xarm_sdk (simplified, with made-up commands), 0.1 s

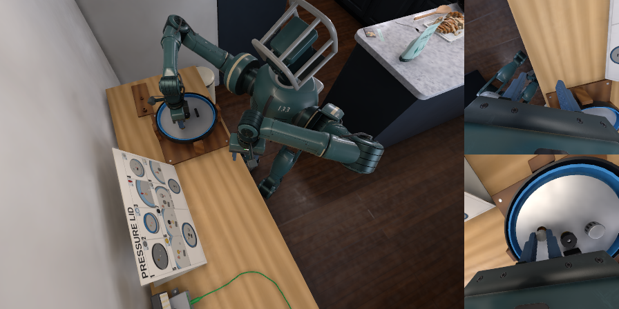R 399 -244 132, 0 0 -100, -57 -82 0, 19. L 371 79 194, 0 0 -100, 58 -82 0, 60. Base. Camera 685 273 901, -37 -30 -88, -67 74 3
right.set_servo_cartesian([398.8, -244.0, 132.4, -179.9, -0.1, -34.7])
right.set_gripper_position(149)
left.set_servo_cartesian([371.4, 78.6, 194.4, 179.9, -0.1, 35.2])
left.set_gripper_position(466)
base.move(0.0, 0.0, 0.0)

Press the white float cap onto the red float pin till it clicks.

right.set_servo_cartesian([398.8, -244.0, 125.4, -180.0, -0.1, -34.7])
right.set_gripper_position(250)
left.set_servo_cartesian([371.7, 78.7, 194.1, 179.9, 0.0, 35.2])
base.move(-0.1, 0.0, 0.0)
